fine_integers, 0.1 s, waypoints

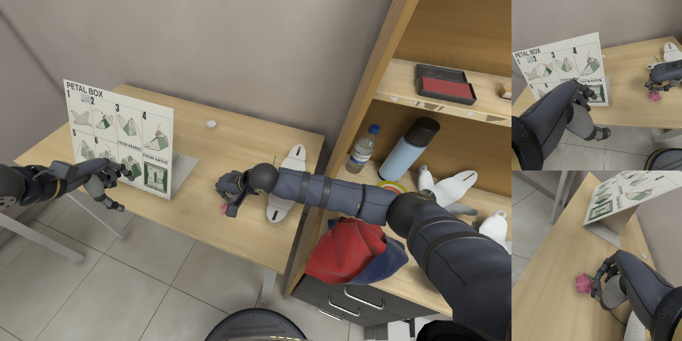R 490 60 38, 2 4 -100, 61 79 5, 0, tips 17 40 107, 19 52 109, 7 45 64, -10 43 57, -22 41 51. L 430 292 204, 0 -34 -94, -100 0 0, 46, tips 15 -5 125, 15 -88 125, 6 -44 74, -10 -40 67, -22 -39 60. Base. Head -3 52. Camera 125 -3 652, 62 -3 -79, -5 -100 0
48969,6048,3795,10128,29624,717,0,1656,4028,10716,1899,5154,10877,677,4481,6361,-1024,4253,5694,-2179,4138,5143,42963,29178,20394,20338,-20323,3562,4575,1517,-515,12466,1522,-8825,12549,606,-4355,7428,-1008,-3997,6654,-2155,-3934,6003,0,0,0,-506,9063

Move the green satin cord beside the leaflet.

51652,8654,3056,11993,28791,750,0,1759,4627,10408,1997,4647,10568,674,4464,6294,-1069,4292,5643,-2115,4059,5161,43033,29158,20427,20332,-20321,3567,4534,1499,-479,12406,1517,-8784,12544,607,-4354,7494,-1016,-4002,6589,-2090,-3944,5920,99,0,-1,-524,9047
